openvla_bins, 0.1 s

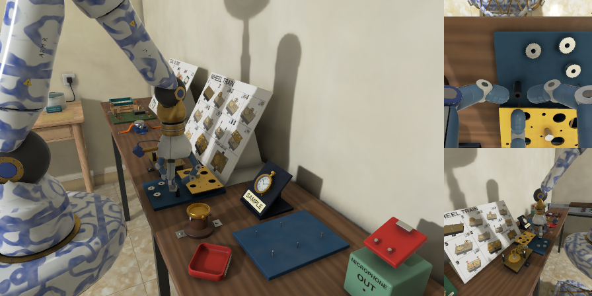R -120 99 801, 1 92 38, 8 -38 92, 25, tips 0 -20 133, 18 10 133, -18 10 133. Base. Camera 1303, -1 -92 -38

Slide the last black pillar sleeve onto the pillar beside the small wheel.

128 132 129 128 128 128 45 128 128 128 128 128 128 128 128 128 128 128 128
